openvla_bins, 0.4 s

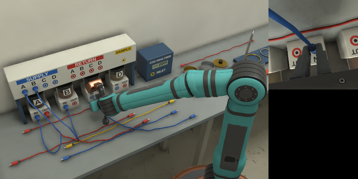R -187 60 1442, -39 -2 92, -87 32 -37, 12. Camera 1056, 1 -74 -67

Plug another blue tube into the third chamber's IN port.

126 127 131 128 128 128 1
